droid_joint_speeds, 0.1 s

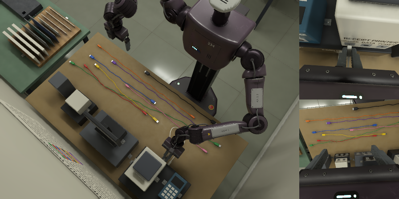R joints 3 143 15 113 -77 54 125, 378 -343 464, 0 0 -100, 0 100 0, 110. L joints 52 42 -67 91 -42 -47 -76, 634 178 121, 64 1 -77, 0 -100 -1, 11. Torso joints 844. Base. Camera 807 232 1475, -27 -24 -93, -64 77 -1

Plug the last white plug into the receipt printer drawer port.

[-0.01, 0.00, 0.00, -0.01, 0.00, 0.00, 0.00, 0.00, 0.03, -0.04, 0.00, -0.10, 0.02, 0.06, -0.04, 1.00, 0.000, 0.000, 0.000, 0.00]
